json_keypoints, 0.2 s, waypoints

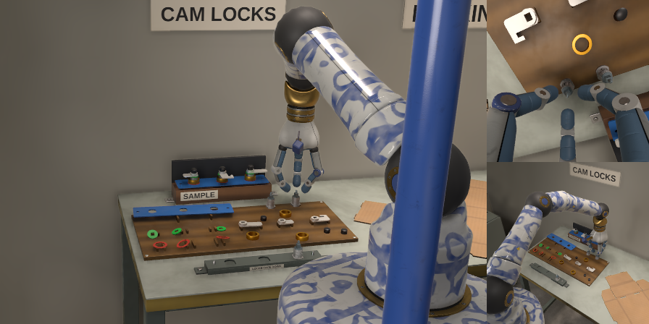R 598 -216 49, 0 0 -100, 94 34 0, 29, tips 0 -22 146, 19 11 147, -20 11 147. Base. Camera -553 733 621, 77 -54 -33, -56 -83 3
{"arm": {"points": [598.4, -216.3, 169.2, 575.5, -224.6, 49.3, 621.2, -208.3, 49.2], "thumb": [0.0, -22.0, 146.2], "index": [19.4, 11.2, 146.5], "middle": [-19.6, 11.1, 146.7]}, "base": [0.0, 0.0, 0.000]}

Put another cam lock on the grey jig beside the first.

{"arm": {"points": [598.0, -216.4, 147.8, 574.9, -224.7, 27.8, 620.9, -208.4, 27.8], "thumb": [0.0, -22.1, 146.2], "index": [19.6, 11.1, 146.5], "middle": [-19.5, 10.9, 146.7]}, "base": [0.1, 0.1, 0.000]}
